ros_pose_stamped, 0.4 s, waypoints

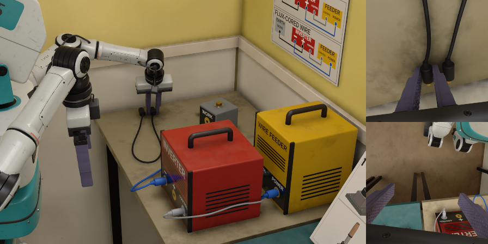R 285 -249 329, 4 10 -99, -2 99 10, 128. L 509 599 16, -2 34 -94, -100 -6 0, 22. Base. Camera 341 -1453 1066, 12 87 -47, 99 -14 0
right_pose: {position: {x: 0.2845, y: -0.2488, z: 0.3287}, orientation: {x: -0.007, y: 0.998, z: 0.050, w: 0.023}}
right_gripper: {position: 0.1280}
left_pose: {position: {x: 0.5091, y: 0.5987, z: 0.0155}, orientation: {x: -0.716, y: 0.676, z: 0.127, w: 0.121}}
left_gripper: {position: 0.0218}
base: {forward: 0.0000, left: 0.0000, turn_left: 0.000}

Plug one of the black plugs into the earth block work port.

right_pose: {position: {x: 0.2848, y: -0.2486, z: 0.3287}, orientation: {x: -0.007, y: 0.998, z: 0.050, w: 0.023}}
left_pose: {position: {x: 0.5083, y: 0.5992, z: 0.0295}, orientation: {x: -0.716, y: 0.676, z: 0.127, w: 0.121}}
left_gripper: {position: 0.0000}
